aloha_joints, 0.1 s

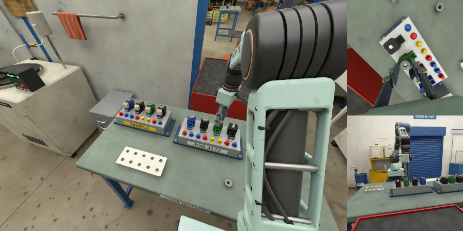R joints -27 28 -24 95 13 60 112, 531 79 147, 0 0 -100, -92 39 0, 41. Torso joints 398. Base. Head 17 44. Camera -1 159 639, 69 21 -69, 29 -96 0
[-0.476, 0.491, -0.423, 1.659, 0.222, 1.039, 1.951, 0.30, 0.398, 0.000, 0.000, 0.000, 0.292, 0.763]

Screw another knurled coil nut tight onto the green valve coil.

[-0.391, 0.482, -0.314, 1.652, 0.167, 1.044, 1.504, 0.30, 0.398, 0.000, 0.000, 0.000, 0.292, 0.763]
